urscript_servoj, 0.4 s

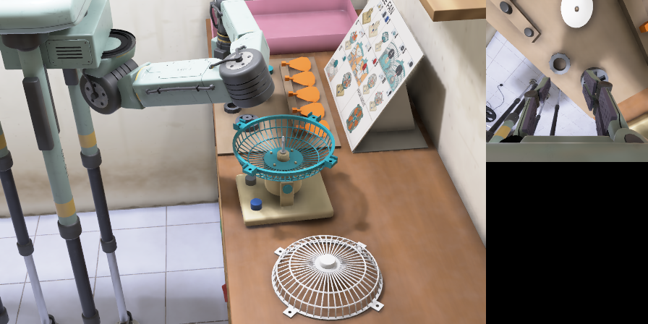R joints 32 104 -78 133 -71 89 50, 488 204 82, -1 -1 -100, 80 -60 0, 58. Torso joints 610. Base. Camera 578 -1473 1084, -3 81 -59, 100 2 -3
servoj([0.5514, 1.8209, -1.3582, 2.3274, -1.2339, 1.5551, 0.8707])
rq_move(132)
set_torso([0.610])
set_base([0.000, 0.000, 0.0000])

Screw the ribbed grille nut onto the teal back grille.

servoj([0.4696, 1.7957, -1.4238, 2.3085, -1.3046, 1.5261, 0.7940])
set_base([0.000, 0.000, -0.0001])
